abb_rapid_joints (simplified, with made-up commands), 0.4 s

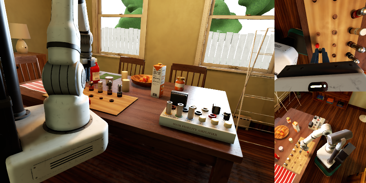R joints -55 12 129 1 38 120, 279 315 151, 0 1 -100, 91 41 0, 11. Torso joints 437. Base. Camera -117 -536 400, 65 69 -32, 74 -67 6
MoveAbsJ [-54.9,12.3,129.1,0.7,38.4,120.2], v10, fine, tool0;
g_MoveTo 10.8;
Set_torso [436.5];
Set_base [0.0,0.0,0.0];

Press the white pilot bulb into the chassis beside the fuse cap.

MoveAbsJ [-39.6,9.0,131.9,0.3,39.0,105.3], v300, fine, tool0;
g_MoveTo 0.1;
Set_base [0.1,0.0,0.0];
